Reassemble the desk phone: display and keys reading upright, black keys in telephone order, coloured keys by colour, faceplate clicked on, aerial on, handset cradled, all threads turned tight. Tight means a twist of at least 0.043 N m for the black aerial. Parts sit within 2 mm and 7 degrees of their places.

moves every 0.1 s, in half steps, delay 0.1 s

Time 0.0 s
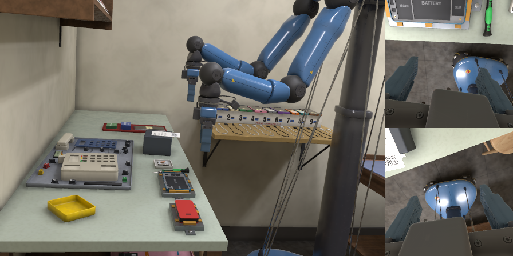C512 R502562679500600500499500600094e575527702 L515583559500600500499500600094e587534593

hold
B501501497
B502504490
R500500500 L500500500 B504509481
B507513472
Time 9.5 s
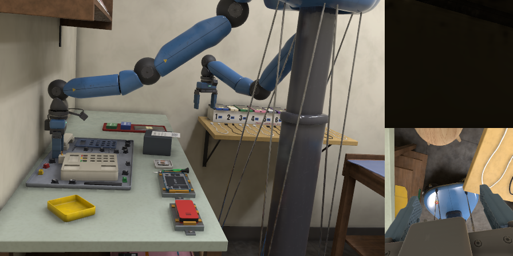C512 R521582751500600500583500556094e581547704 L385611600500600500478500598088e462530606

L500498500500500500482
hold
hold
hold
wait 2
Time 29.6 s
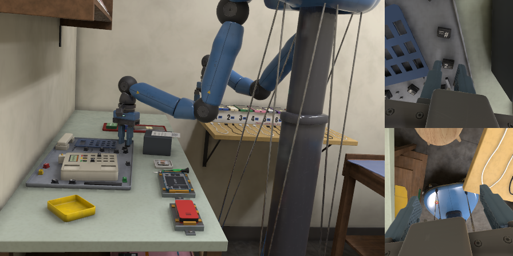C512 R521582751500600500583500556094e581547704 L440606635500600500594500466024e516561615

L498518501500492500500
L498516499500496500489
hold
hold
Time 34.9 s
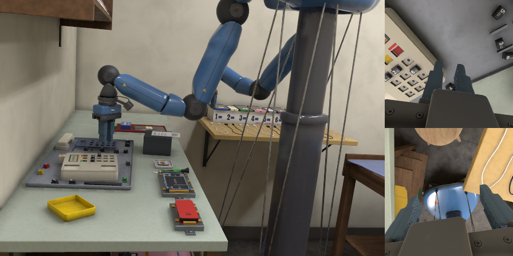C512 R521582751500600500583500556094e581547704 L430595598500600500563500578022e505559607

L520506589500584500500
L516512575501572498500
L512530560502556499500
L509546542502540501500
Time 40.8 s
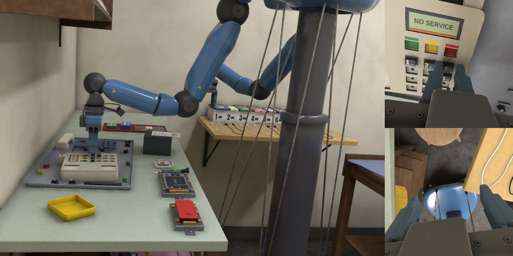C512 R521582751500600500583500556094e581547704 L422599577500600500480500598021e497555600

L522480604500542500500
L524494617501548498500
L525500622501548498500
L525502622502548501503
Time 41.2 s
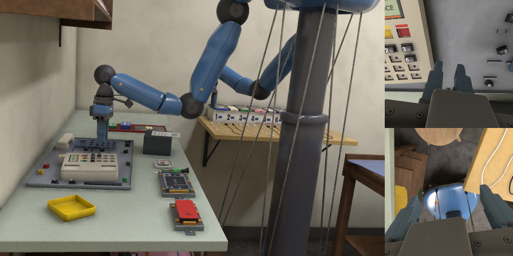C512 R521582751500600500583500556094e581547704 L426595599500600499509501600021e503558608

L525502622502550501500
L527500622501550498500
L526500624501550498500
L524500624502548501500
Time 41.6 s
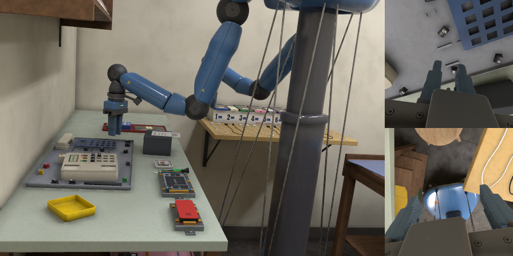C512 R521582751500600500583500556094e581547704 L432595626500600499546501589024e508560615

L524502619502546501500
L521510608502544499500
L517530586502536499500
L512550560502524501500
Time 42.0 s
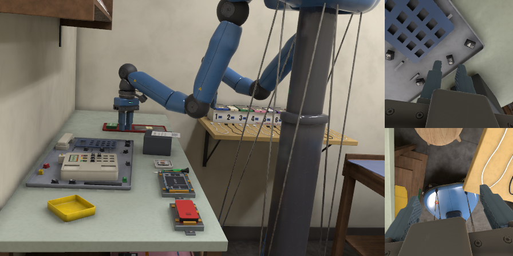C512 R521582751500600500583500556094e581547704 L437595650500600499571501570024e508559621

L506550531502512501500
L502538509
L502520501
L501506498500500500500
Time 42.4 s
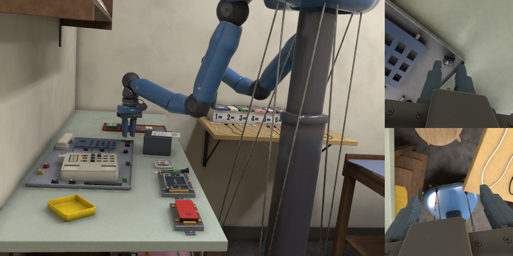C512 R521582751500600500583500556094e581547704 L439605661500600500582500558024e509559623

L500500500
hold
hold
hold
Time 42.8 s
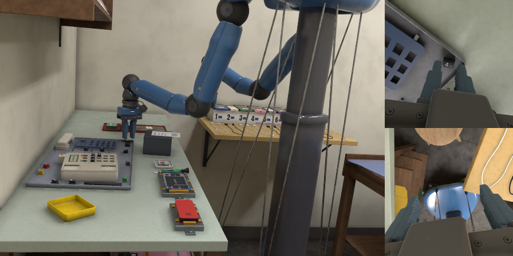C512 R521582751500600500583500556094e581547704 L439606661500600500582500558024e509559623

L500506500500504500500
L498512501500508500500
L498514501
L500512500
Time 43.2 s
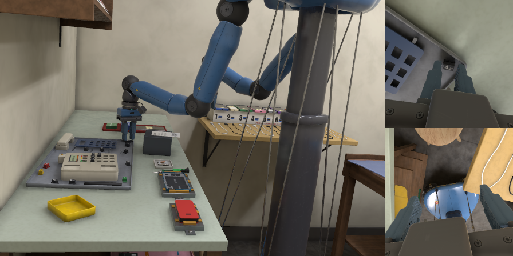C512 R521582751500600500583500556094e581547704 L439608661500600500584500555024e509559623

L502508501
L500502500
hold
hold
L500500500500500500489
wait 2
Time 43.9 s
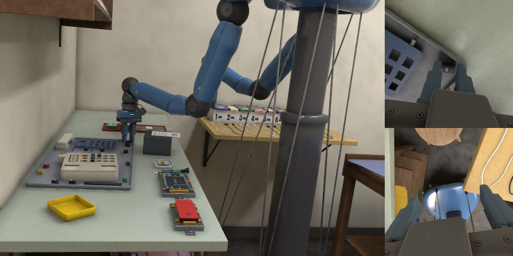C512 R521582751500600500583500556094e581547704 L439610661500600500584500555024e509559623

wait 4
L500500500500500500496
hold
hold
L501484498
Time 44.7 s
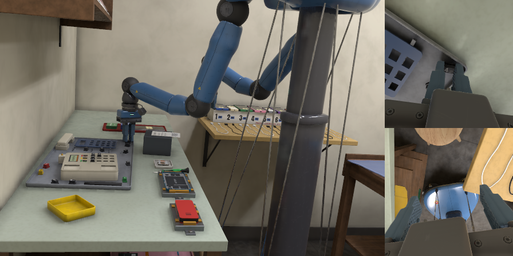C512 R521582751500600500583500556094e581547704 L439610661500600500584500555016e509559623

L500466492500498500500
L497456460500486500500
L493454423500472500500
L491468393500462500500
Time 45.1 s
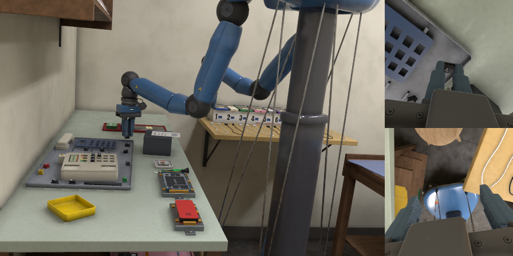C512 R521582751500600500583500556094e581547704 L438602655500600500579500561017e509559622

L492486377500456500500
L492494371498454499500
L490496370498454499500
L488494369498454499500
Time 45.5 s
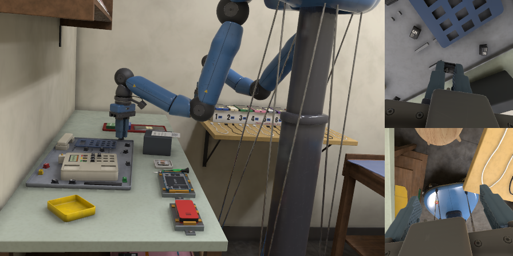C512 R521582751500600500583500556094e581547704 L436598628500600501555500584017e512561615

L490494368498454499500
L490494368498452499500
L490494370498452499500
L490494368498454499500
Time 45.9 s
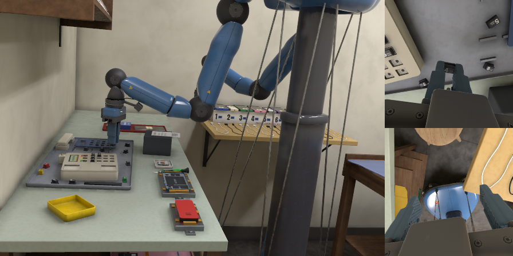C512 R521582751500600500583500556094e581547704 L434597602500600501526499597016e511560609

L490494370498454499500
L489496380498458499500
L491500395498464499500
L495506426498474501500
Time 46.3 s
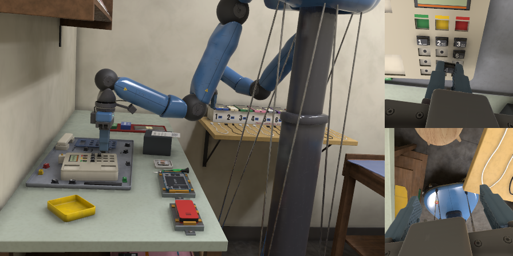C512 R521582751500600500583500556094e581547704 L432596572500600501489499599016e504558601

L496512457498484501500
L499508483
L499502496500498500500
hold
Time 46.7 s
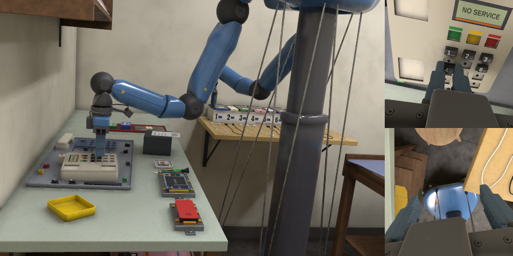C512 R521582751500600500583500556094e581547704 L431598563500600500479500598016e502557597

hold
L500508500
L498514499
L498512499
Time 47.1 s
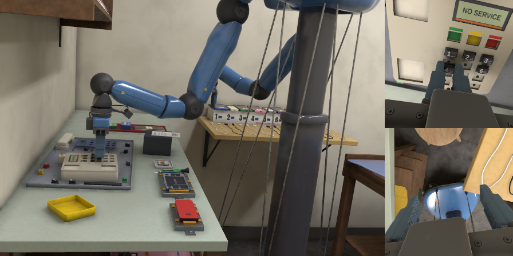C512 R521582751500600500583500556094e581547704 L431599563500600500478500598016e502557597

L498508499
L500508500
L502508501
L502508501
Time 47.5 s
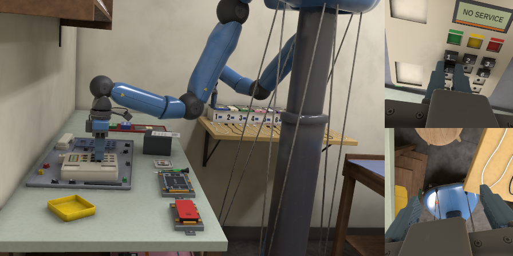C512 R521582751500600500583500556094e581547704 L431601563500600500478500598016e502557597

hold
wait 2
L501500498500500500510
L501500498500500500505
L500500500
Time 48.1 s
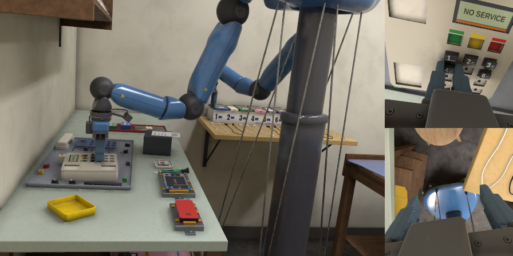C512 R521582751500600500583500556094e581547704 L431602563500600500478500598016e502557597

hold
L500498500
L499484502500502500500
L498472506500506500500
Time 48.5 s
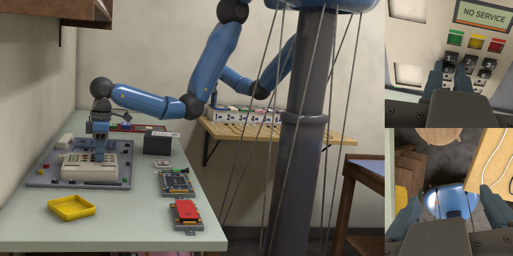C512 R521582751500600500583500556094e581547704 L431602563500600500479500598021e502557597

L497472518500522500500
L495480530500542500500
L492490548500564500500
L488496561500580500500
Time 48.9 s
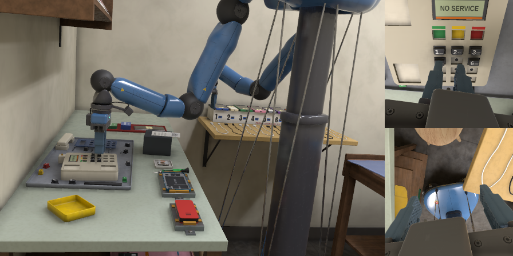C512 R521582751500600500583500556094e581547704 L430596568500600500503500600021e501557598

L487500567500590500500
L486500569500594500500
L486500569500594500500
L486500569502594501503
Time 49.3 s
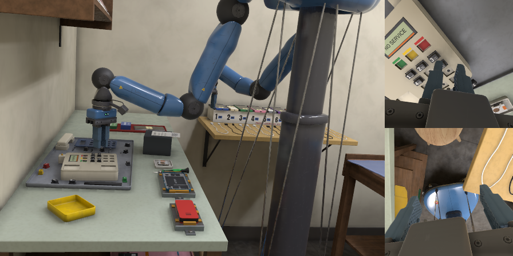C512 R521582751500600500583500556094e581547704 L427596582500600499559501580021e502557603

L486500569502594499500
L486498571500594500500
L486498571500596500500
L488500569500596500500
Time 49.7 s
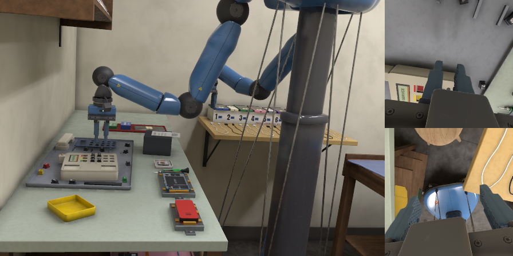C512 R521582751500600500583500556094e581547704 L424596600500600500599500511021e501557607

L489500568502592501500
L487502565502588501500
L488504555500576500500
L491510545500562500500
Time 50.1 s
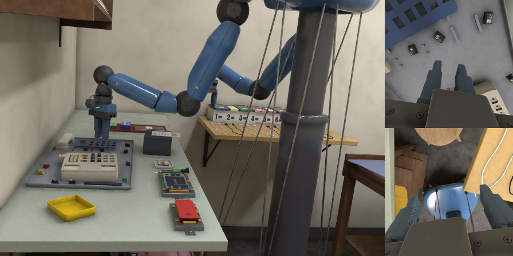C512 R521582751500600500583500556094e581547704 L421597614500600500583500444024e499557611

L494524536502550501500
L494536527502538501500
L497538516500522500500
L500532506
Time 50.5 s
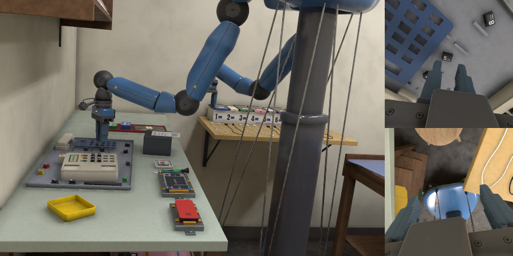C512 R521582751500600500583500556094e581547704 L420602621500600500560500420024e498556614

L502518501
hold
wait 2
L500500500
L498504499500502500500
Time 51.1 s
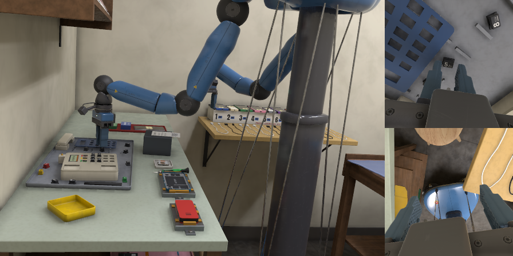C512 R521582751500600500583500556094e581547704 L420606622500600500558500418024e498557614

L496510499500504500500
L494514498
L496516499
L500512500500500500489
